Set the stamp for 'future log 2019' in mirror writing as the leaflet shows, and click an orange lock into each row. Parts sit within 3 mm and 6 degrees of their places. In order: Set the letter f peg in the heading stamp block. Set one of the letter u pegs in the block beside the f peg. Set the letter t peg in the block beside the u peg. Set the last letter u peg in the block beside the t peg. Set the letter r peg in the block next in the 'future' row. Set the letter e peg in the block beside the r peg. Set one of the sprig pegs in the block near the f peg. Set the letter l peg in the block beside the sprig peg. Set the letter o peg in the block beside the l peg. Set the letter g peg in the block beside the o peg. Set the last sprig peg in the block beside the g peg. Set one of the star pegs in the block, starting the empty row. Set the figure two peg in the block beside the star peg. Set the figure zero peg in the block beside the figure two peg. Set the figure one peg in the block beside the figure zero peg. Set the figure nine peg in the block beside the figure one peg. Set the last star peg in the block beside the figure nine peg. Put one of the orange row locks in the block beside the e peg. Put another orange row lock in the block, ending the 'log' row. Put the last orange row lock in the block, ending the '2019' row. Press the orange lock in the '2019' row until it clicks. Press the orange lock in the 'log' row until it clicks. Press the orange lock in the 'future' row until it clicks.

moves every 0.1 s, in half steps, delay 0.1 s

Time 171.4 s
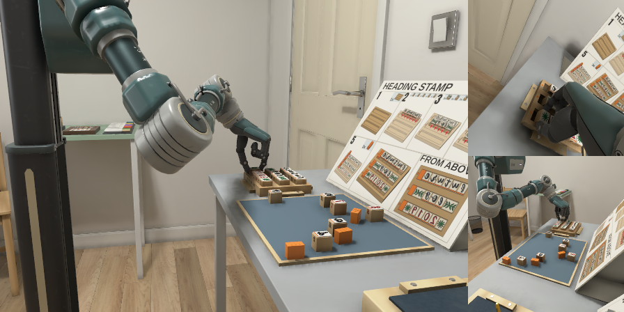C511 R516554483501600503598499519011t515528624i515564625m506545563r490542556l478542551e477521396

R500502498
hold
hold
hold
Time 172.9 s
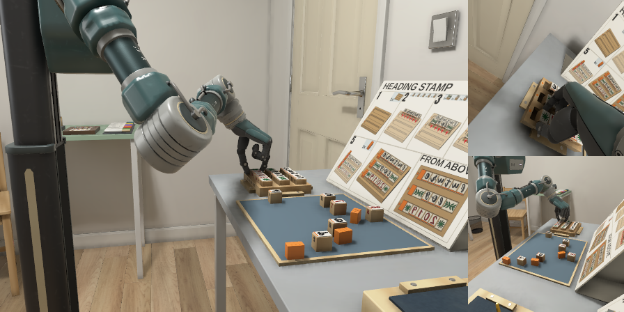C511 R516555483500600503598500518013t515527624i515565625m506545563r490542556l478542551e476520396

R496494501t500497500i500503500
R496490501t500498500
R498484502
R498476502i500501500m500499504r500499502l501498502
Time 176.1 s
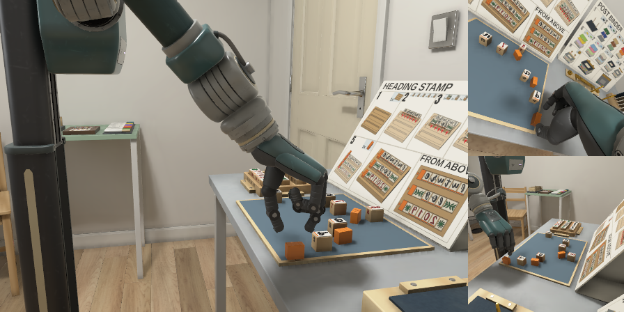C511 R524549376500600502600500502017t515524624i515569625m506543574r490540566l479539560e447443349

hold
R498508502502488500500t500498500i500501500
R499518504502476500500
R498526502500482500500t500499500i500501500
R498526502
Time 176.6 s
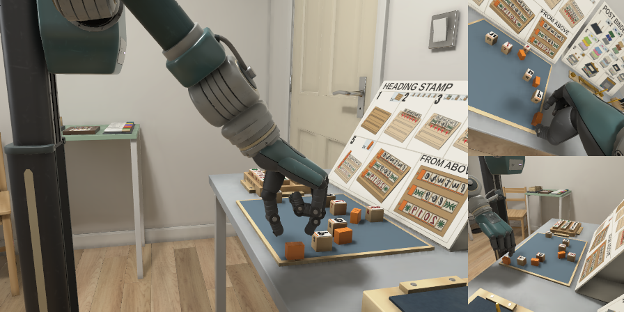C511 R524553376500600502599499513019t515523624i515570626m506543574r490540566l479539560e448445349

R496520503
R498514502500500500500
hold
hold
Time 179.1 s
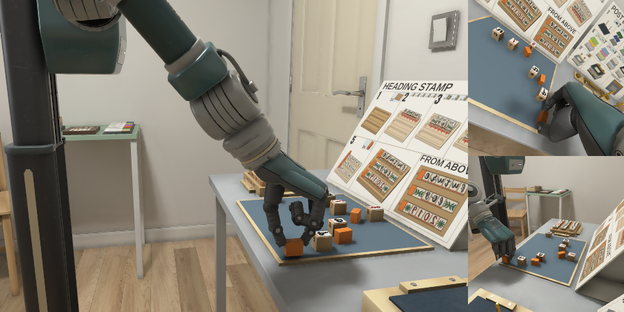C511 R524553376500600502599500514010t515528624i515563625m506544569r491540561l479540555e448444349

R498460511
R500466522i504479492m500500497r500501497l500501498
R500474541500500498500
R503480558m500500497r500501498l500501498
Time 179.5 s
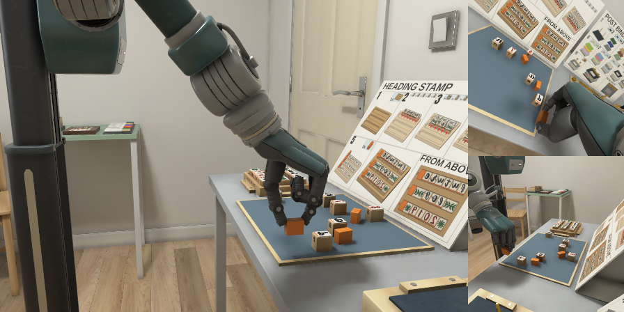C511 R525546379500600502599499514010t515528624i516563625m506544566r490541558l479540553e448439350

R504488583501498496500
R507494598501498496500
R508496606501498496500m500501499r500502499l500501499
R507498609501498496500
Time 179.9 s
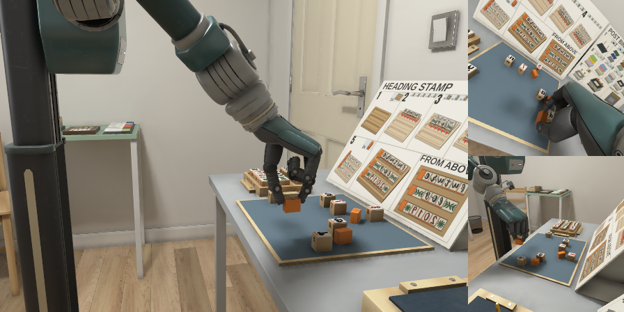C511 R526543400503600503599497515010t515528624i516563625m506544563r490542556l478541551e449450349

R507496609501498494500
R506496607
R506496607501498496500e529618525
R507496609501498494500e535616536
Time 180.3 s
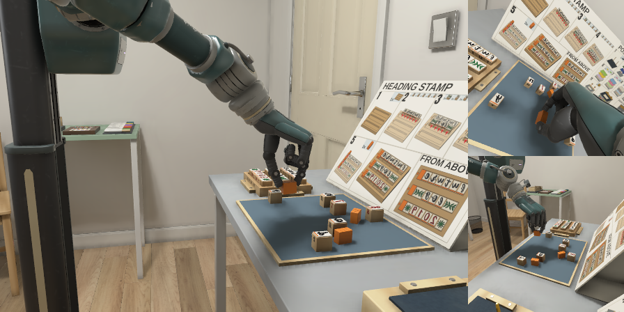C511 R528543423506600504598493516011t515528624i516563625m506545563r490543556l478542551e454475351

R507498609501498494500e542612549
R507498609501498496500
R506496607501498496500
R506496607501500496500
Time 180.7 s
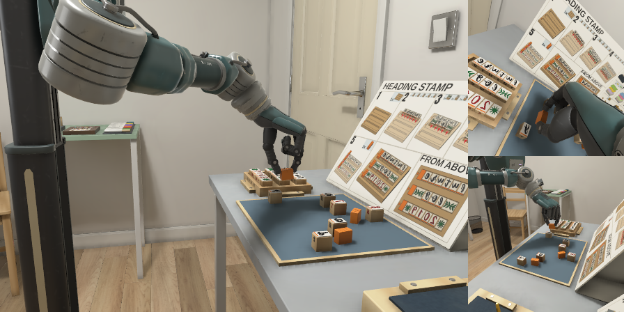C511 R530542446510599505598490517011t515528624i516563625m506545563r490543556l478542551e464499364

R504496607501500494500
R506496607501498494500t503522493r499500500
R506498607e546552591
R506498605501498496500e545542593
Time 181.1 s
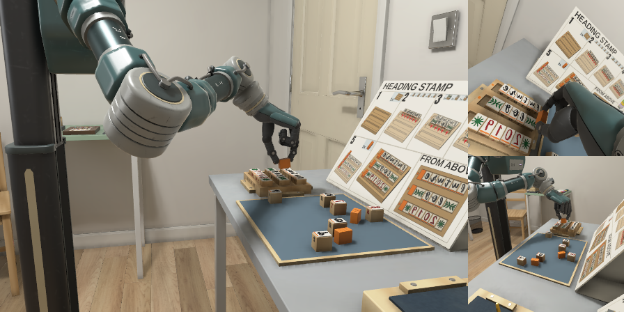C511 R532542466513599505598487517011t515528624i516563625m506545563r490543556l478542551e475514384

R505502599501498494500e535536587
R503510589e526528581
R502514575501500496500
R503516558
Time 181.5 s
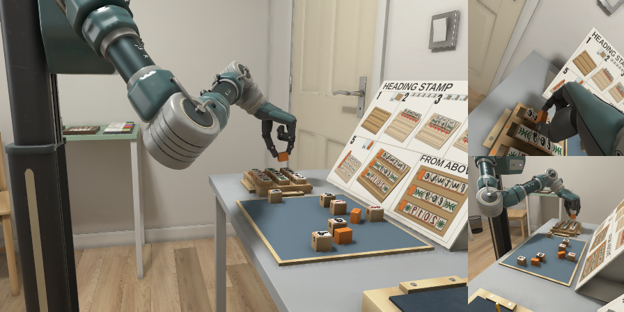C511 R534544488516599506597484518011t515528624i516563625m506545563r490543556l478542551e481521402

R501514538
R498510523500498498500
R498506511
R499502504
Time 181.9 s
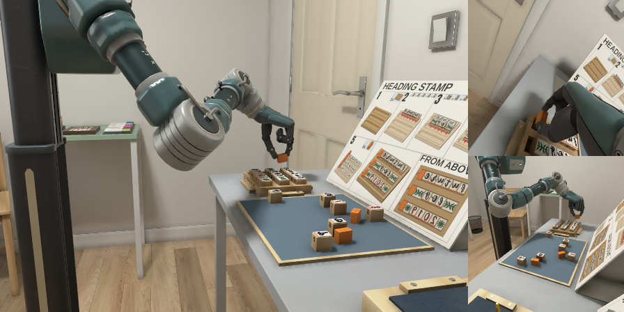C511 R534546493517598506597483519011t515528624i516563625m506545563r490543556l478542551e481522407

hold
Rt504522493i502480493
R498500500
R498510498502502500500
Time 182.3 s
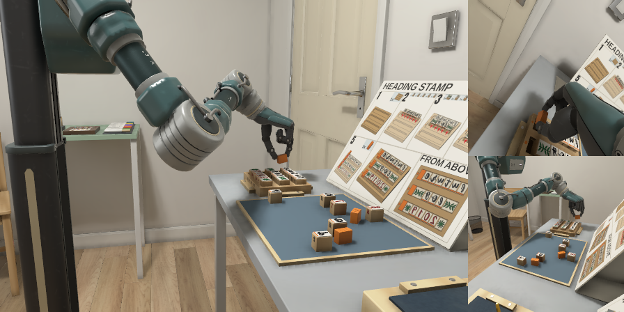C511 R534546493517598506597482519011t516528624i515563625m507545563r490543556l478542551e481522407

R500520498
R501520494
R500514492
R500510492
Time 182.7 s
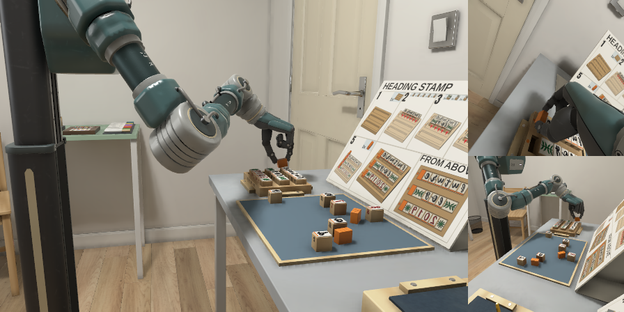C511 R535550492517598507597482518011t517528624i515563626m507545563r490543556l478542551e479523405

R499508494
R497508496t501522493
R498508500
R496506501
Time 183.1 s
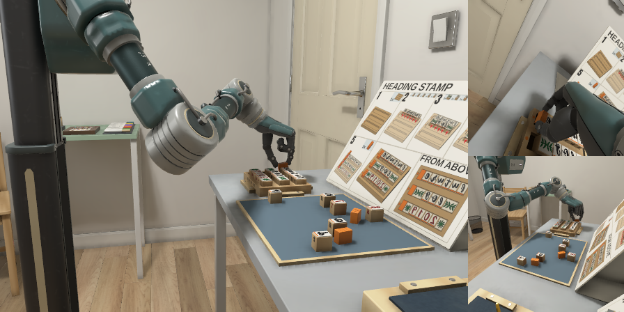C511 R535552491517598507597482518011t517528624i515563626m507545563r490543556l478542551e478524404

R494504501
R498504502498500509500
R503506504496500519500t501521493i504479492
R505508505496500523500e525488515
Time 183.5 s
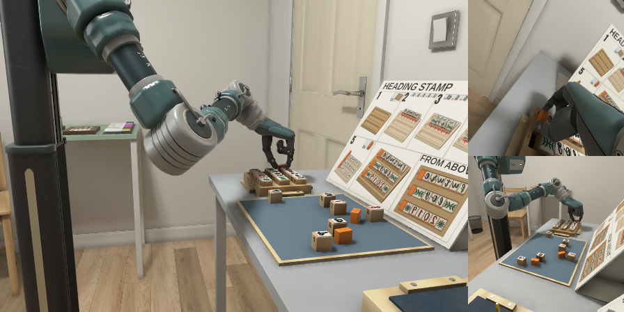C511 R535553491513599506597487518010t516529624i515564626m507545563r490543556l478542551e479523406

R505508505496500521500
R502504502496500513500
R500502502
hold
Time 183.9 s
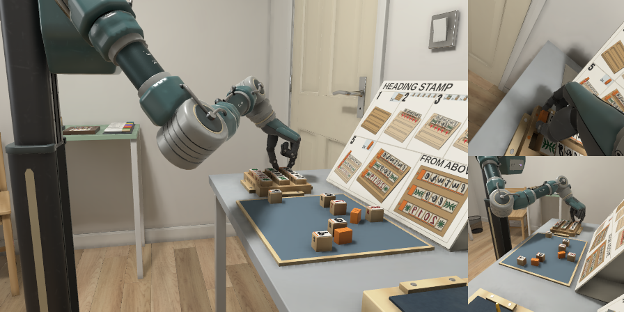C511 R536555491500600503598499518010t516529624i516564626m507545563r490543556l478542551e483522408

hold
Rt500511497i501489497
Rt500501500i500500501
Rt500499500i500501500
R498502500t500499500i500502500
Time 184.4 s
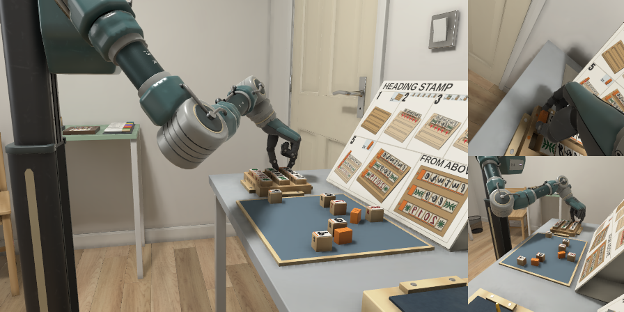C511 R536555491500600503598499518012t516527625i516565626m507545563r490543556l478542551e483522408

Rt500499499i500502499
Rt500498500i500503500
Rt500497500i500505500
hold
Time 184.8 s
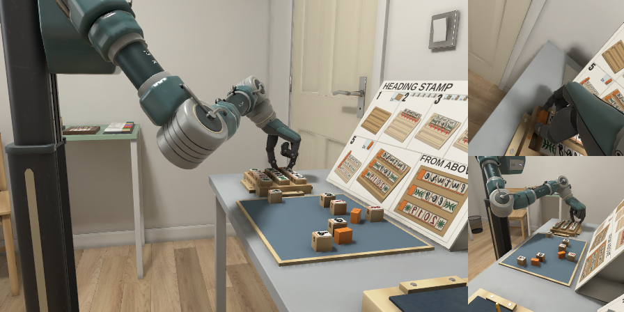C511 R536555491500600503598499518016t516525624i516566625m507545563r490543556l478542551e483522408

R498498500i500505500
R498496502i500501500
R498490502
R498486502t500501500m500499505r500499502l500499501
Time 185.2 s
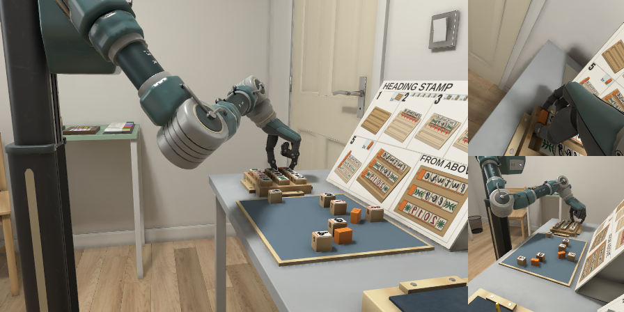C511 R536554491500600503598499518019t516523624i516570625m507545563r490543556l478542551e483522408

R498480500i499499500m500498507r500498506l501498505
R498472500m500499507r500499505l500498504
R497470496t499500500m500500506r500499503l501498506
R498472490m500501504r501498503
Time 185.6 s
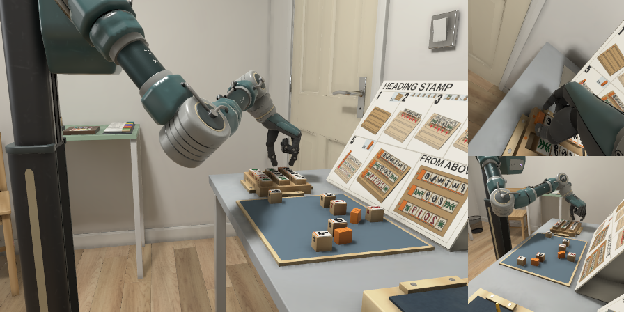C511 R536549491500600503598499518017t516524624i515569625m507543571r490541561l478540556e484521408

R501476475500498500500m500500502r500498503l501500504
R503482455500496500500m500500502r500499503l500500502
R505490434500496500500l500500501
R508496413500496500500r500501501e478470417
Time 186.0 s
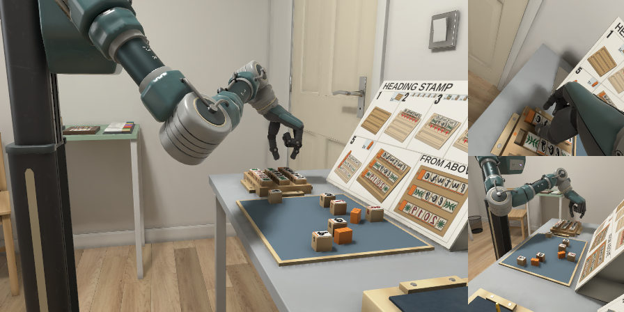C511 R537545482500600503598499520017t515524624i515569625m507543574r490539564l478539559e483518399

R508498403500496500500r500501501
R509498398498494500500r500501501
R507500401498494500500
R509500400500494500500r500500501
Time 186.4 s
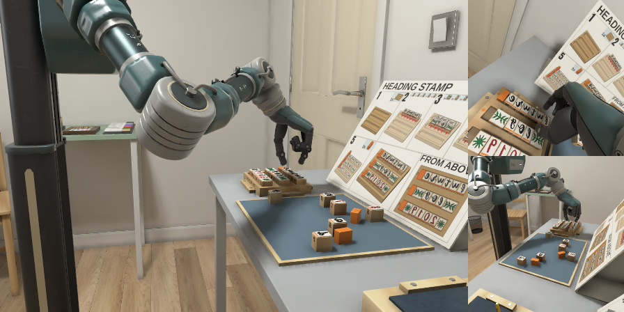C511 R539545462500600503597499524017t515524624i515569625m507543574r490540565l478539559e475509380

R509500400
R509498398500496500500
R509498398500494500500
R509498398498494500500
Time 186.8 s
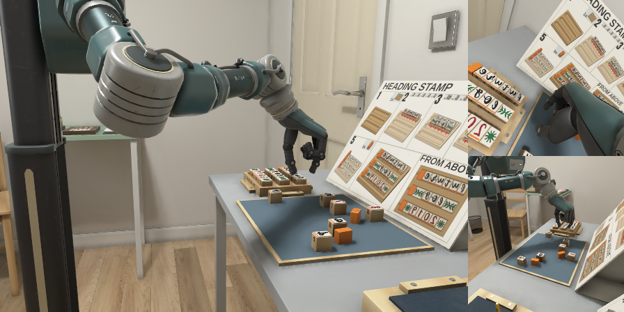C511 R541545440500600503596499527017t515524624i515569625m507543574r490540566l478539559e466496364

R507500401498494500500
R507500401500494500500
R509498398500496500500
R509498398500496500500
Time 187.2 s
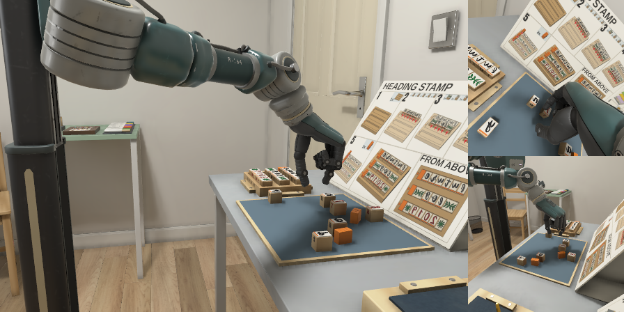C511 R543545418500600502595499532017t515524624i515569625m507543574r490540566l478539559e458481354

R508502405500496500500
R507506411500496500500
R506510424500496500500
R504512438498496500500
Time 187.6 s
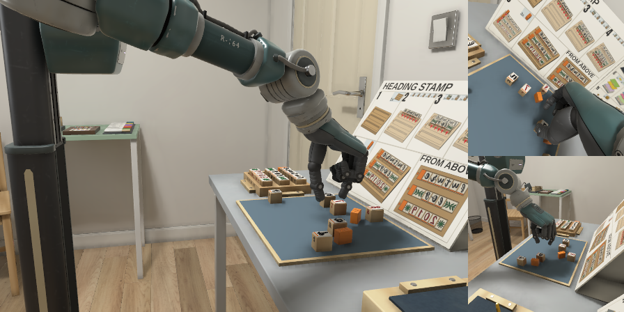C511 R545546398500600502594499535017t515524624i515569625m507543574r490540566l478539559e454470350

R501514455
R501512471500498500500
R499506486
hold
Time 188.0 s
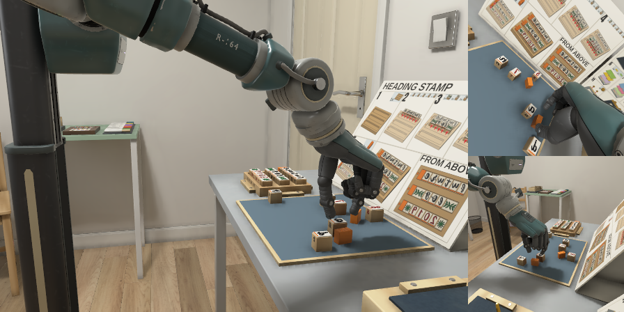C511 R546549389500600502593500537017t515524624i515569625m507543574r490540566l478539559e454469350

hold
hold
R497508505t500499500i500501500
R497518505498500498500
R497524505t500499500
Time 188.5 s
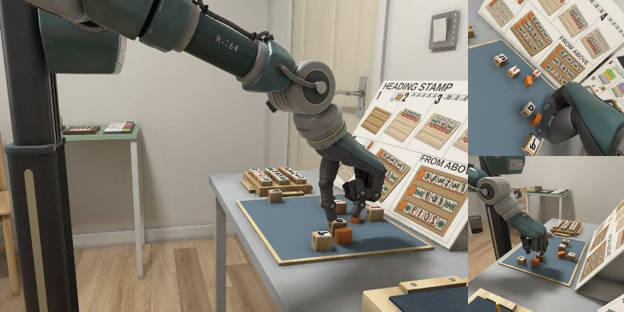C511 R546550389500600502593500537018t515524624i515570625m507543574r490540566l478539559e454470350

R498524502
R496522503
R496516503
hold
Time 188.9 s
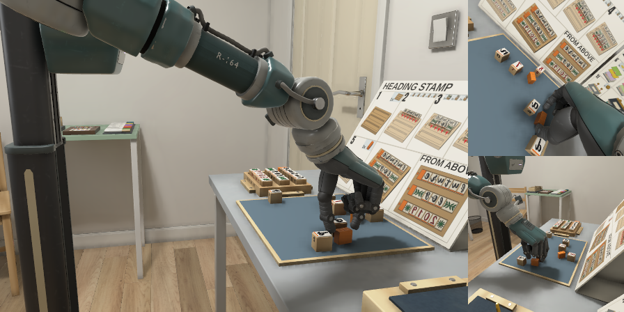C511 R546555389500600501593500537019t515523624i515570625m507543574r490540566l478539559e455473351

R498500502
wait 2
Rt500503500i499497500
Rt500505500i499495500
Rt500505500i500495500
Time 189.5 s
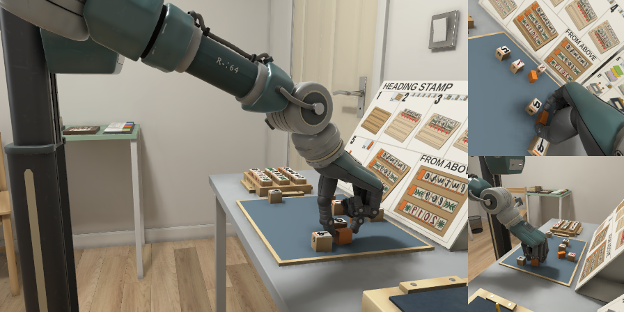C511 R546556389500600501593500537015t515526624i515568626m507543574r490540566l478539559e455474351

Rt500505500i500494500
Rt500499500i500496500
Rt500507498i501492498m500500499r500500499
Rt502516495i503485495m500500497r500500497l501500498
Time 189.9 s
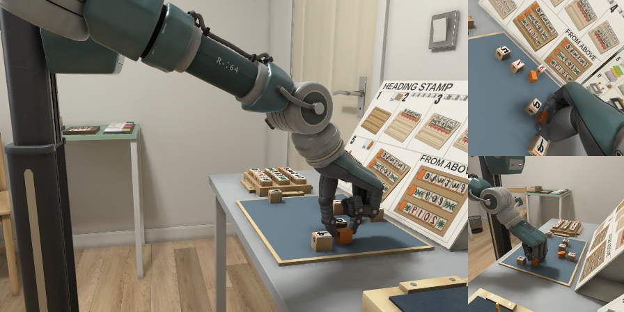C511 R547556389500600501593500537011t515527624i515564626m507543574r490540566l478539559e455473351

Rt502523493i503480493
Ri503481493m500500497r500500497l501501497
R498490502t502522493i503480493m500500497r500500497
R498482502m500500497r500500497l501500498
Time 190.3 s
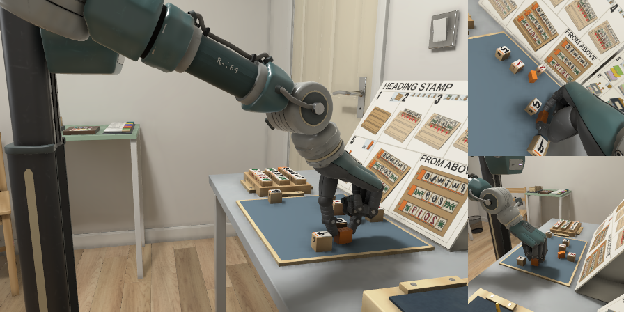C511 R547555389500600501593499537010t515529624i515564625m507543570r490540562l479540556e455473351

R498468502m500500497r500500497l500500498
R496458503
R494458509500502500500m500500497r500501497l500500498
R494466522
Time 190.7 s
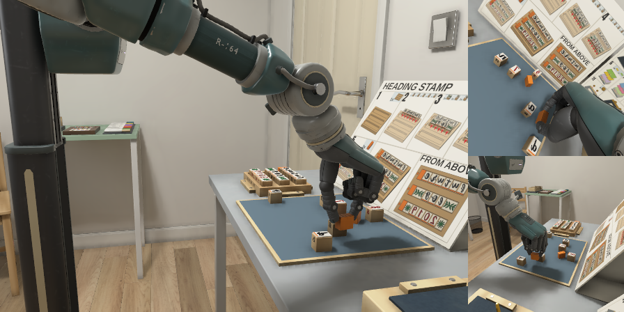C511 R546548390500600501593500536010t515529624i515564625m507543567r490540559l479540554e454468350

R492474540502502498500m500500497r500501498l500501498
R487480558
R479488580501502496500
R476492596501504496500m500501498r499501499l500501499
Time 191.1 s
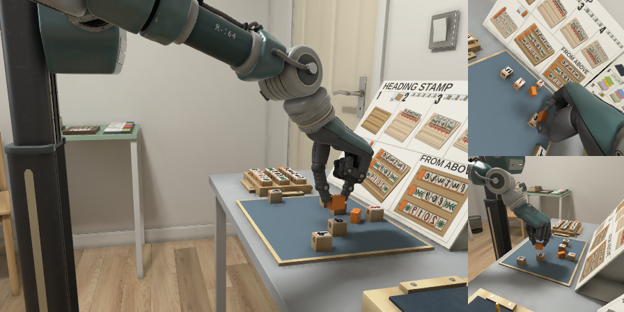C511 R544544401502600502594497535010t515529624i515564625m507543564r490541557l478541552e454469350

R475496603501504496500
R475496605501504494500e520552517
R475496605501502494500m500501500r500502499
R475496603501502496500
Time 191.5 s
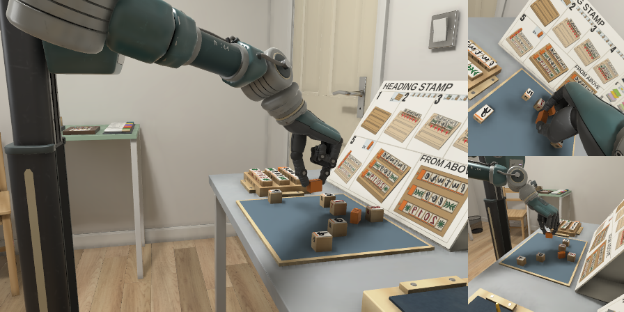C511 R539543423506600503594494532010t515529624i515564625m507545563r490542556l478542551e458481354

R475498603501504496500
R475498605501504496500
R474496605501504496500
R475496603501502494500
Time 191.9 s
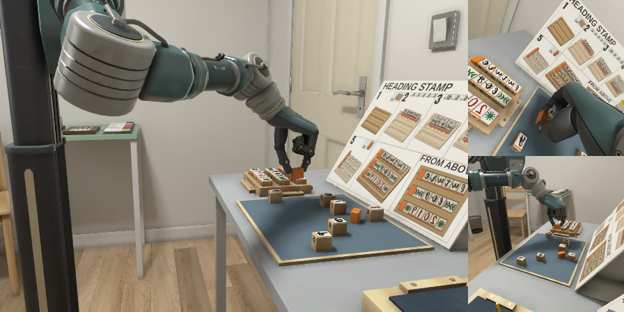C511 R534543445509600504595490529011t515529624i515564625m507545563r490543556l478542551e464499364

R475498603501502494500
R475498603501504496500
R474496605501504496500e533562585
R473498603501504496500
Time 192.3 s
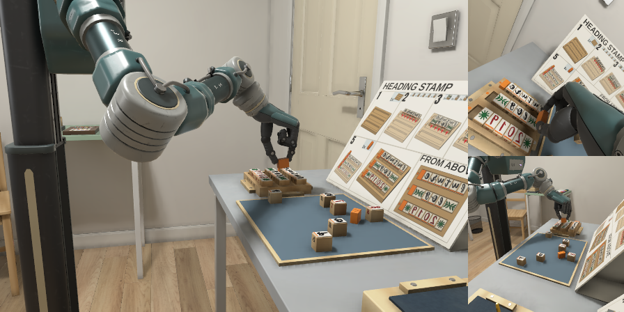C511 R529542467513599504596487527011t515529624i515564625m507545563r490543556l478542551e471515382

R477502594501504494500
R478510586
R481514571499502496500
R484516556
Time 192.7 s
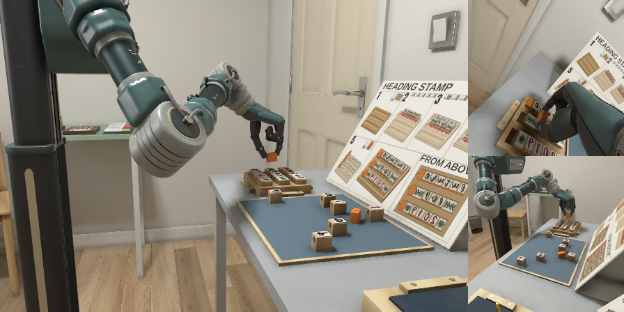C511 R525544485516599504596484524011t515529624i515564625m507545563r490543556l478542551e474524399

R489514539502500498500
R492512524e503506516
R496506511e503500506
Re502498502
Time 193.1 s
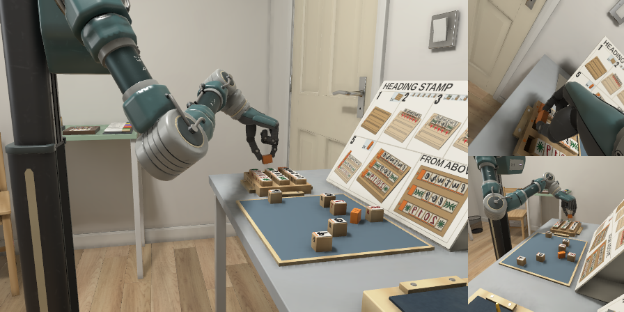C511 R524546491517598505596483524011t515529624i515564625m507545563r490543556l478542551e475526404

hold
hold
hold
R498510500500502498500
R500520498
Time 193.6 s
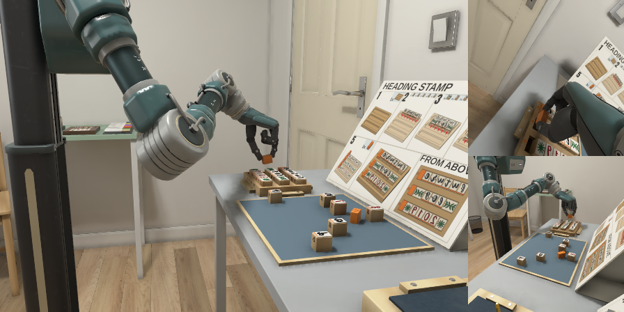C511 R524547491517598505596482523011t515529624i515564625m507545563r490543556l478542551e474526404

R499520496500500498500
R500514492
R500510492
R500508492
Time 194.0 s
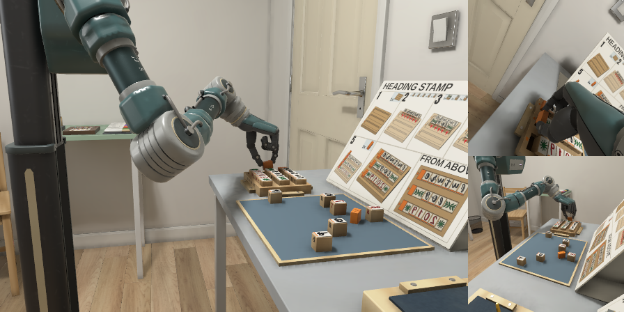C511 R524551489518598505595482523011t515529624i515564625m507545563r490543556l478542551e472527402

R499508496
R498508500
R494506501
R494504501
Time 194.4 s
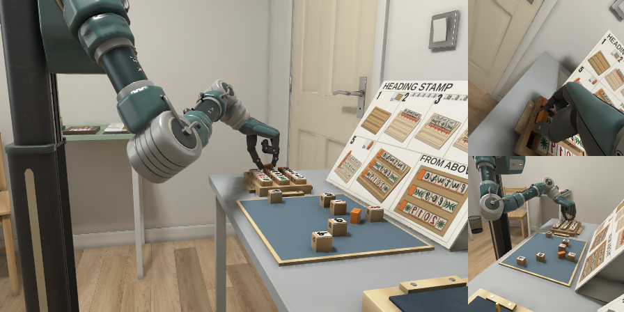C511 R524553489518598505595482523011t515529624i515564625m507545563r490543556l478542551e471527401

R498504502498500511500
R503508504496500521500
R505508505496500523500t503520493
R505508503496500519500
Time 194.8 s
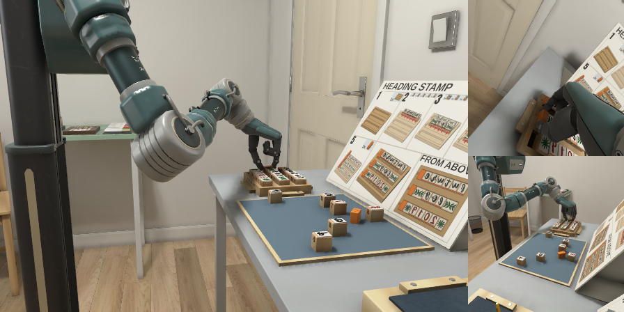C511 R525554489506600503597493524010t515530624i515565625m507545563r490543556l478542551e474526404

R503504504496500511500
R500502502
hold
hold
R496502501t501510497i502489497
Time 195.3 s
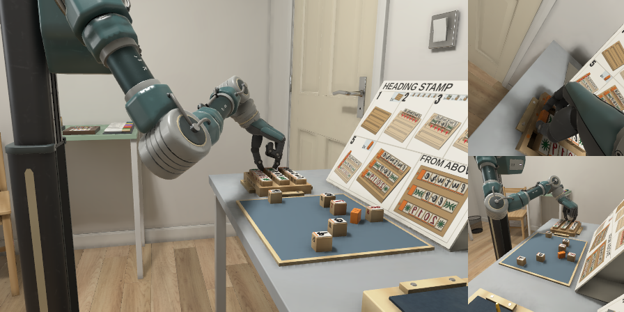C511 R525555489501600501597498524010t516529624i515564625m507545563r490543556l478542551e475526405

R494502501t500501500i500500501
Rt500499500i500501500
Rt500499500i500501500
R496500501t500498500i500502499
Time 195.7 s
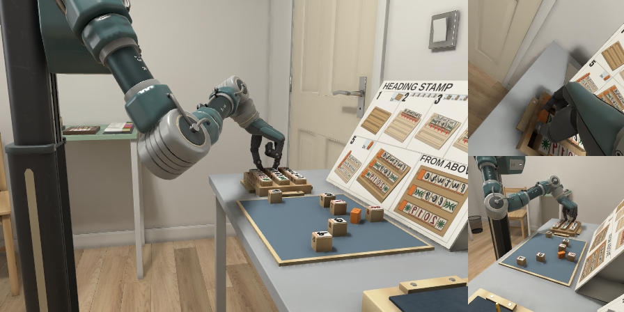C511 R525555489502600501597498524013t516528624i515566626m507545563r490543556l478542551e475526405

R496496501t500497500i500502500
R498490500i500503500
R498482500
R498476502i500501500m500499503r500499502l500499501e514490499
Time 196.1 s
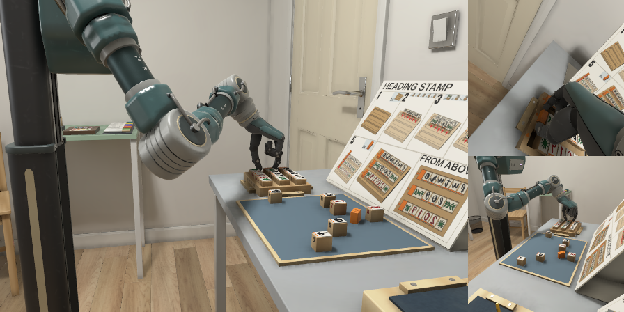C511 R525553489501600501597498524017t516525624i515570626m507545563r490543556l478542551e476526405

R498470500m500499507r500500504l500499504
R503470493500498500500t499500500m499498507r500499504l500499503
R507474482500494502500m499500506r500497504l501499505
R514480465500488500500m499500505r500497504
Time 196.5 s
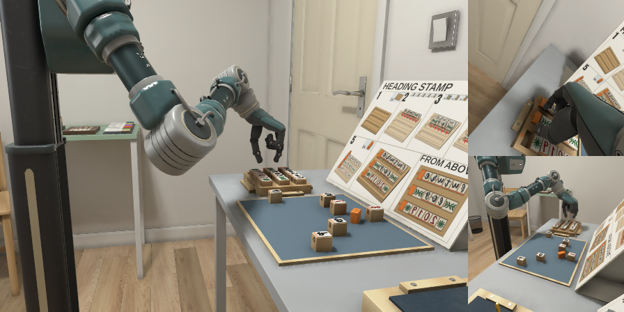C511 R525547487501600501597499525017t515525624i515570626m506543570r490541560l478540555e478523403

R520486447500484500500m500500502r500499505l501499504
R530492425500480500500m500500502
R537496409500474500500r500500502
R540498403500472500500r500500501l500500501
